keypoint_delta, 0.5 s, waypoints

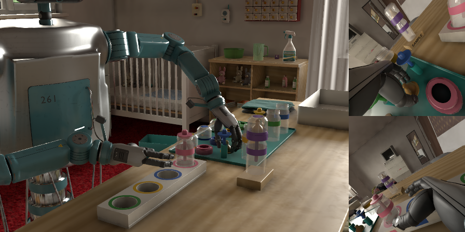R -46 405 1111, 74 26 61, 64 0 -77, 72, tips 15 3 124, 21 90 125, 4 90 125. L 172 467 1356, 0 100 0, -70 0 72, 44, tips 15 -18 125, 22 -76 125, 4 -77 126. Base. Camera 1291, 0 25 97, 100 1 0

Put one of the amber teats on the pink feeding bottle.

R500500500503500497497500504t500500500i500500500m500501500 L500500500509501491491501509t500493500i500506500m500509500 B500500500
